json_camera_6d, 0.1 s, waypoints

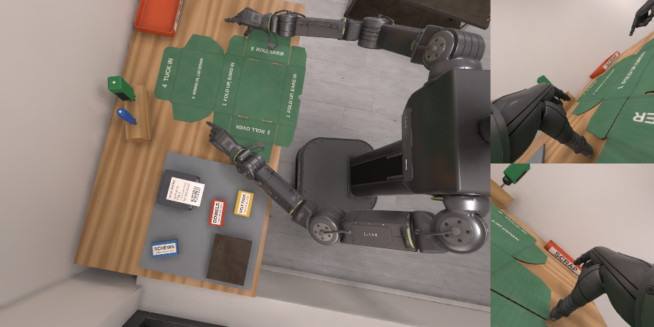R -33 -518 1079, -61 -7 79, -74 -30 -60, 58, tips 12 -8 104, 13 87 104, 5 37 63, -8 33 56, -18 33 50. L -102 -112 1026, -46 -31 83, 57 61 55, 57, tips 11 7 104, 13 -89 104, 5 -37 62, -8 -34 56, -17 -32 50. Base. Camera 1865, 2 -13 -99
{"right": {"position": [-0.033, -0.518, 1.079], "rotation": [-0.283, 0.950, -0.129, -0.742, -0.302, -0.599], "gripper": 0.058, "thumb": [0.012, -0.008, 0.104], "index": [0.013, 0.087, 0.104], "middle": [0.005, 0.037, 0.063], "ring": [-0.008, 0.033, 0.056], "little": [-0.018, 0.033, 0.050]}, "left": {"position": [-0.102, -0.112, 1.026], "rotation": [0.677, -0.727, 0.109, 0.571, 0.614, 0.545], "gripper": 0.057, "thumb": [0.011, 0.007, 0.104], "index": [0.013, -0.089, 0.104], "middle": [0.005, -0.037, 0.062], "ring": [-0.008, -0.034, 0.056], "little": [-0.017, -0.032, 0.050]}, "base": [0.000, 0.000, 0.000]}

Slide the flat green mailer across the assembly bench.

{"right": {"position": [-0.003, -0.503, 1.079], "rotation": [-0.284, 0.950, -0.129, -0.738, -0.302, -0.603], "gripper": 0.060, "thumb": [0.012, -0.011, 0.103], "index": [0.014, 0.089, 0.104], "middle": [0.005, 0.037, 0.062], "ring": [-0.009, 0.033, 0.056], "little": [-0.018, 0.034, 0.051]}, "left": {"position": [-0.070, -0.108, 1.029], "rotation": [0.675, -0.730, 0.111, 0.569, 0.610, 0.552], "gripper": 0.061, "thumb": [0.014, 0.012, 0.103], "index": [0.014, -0.089, 0.104], "middle": [0.005, -0.036, 0.063], "ring": [-0.008, -0.034, 0.056], "little": [-0.018, -0.032, 0.051]}, "base": [0.000, 0.000, 0.000]}
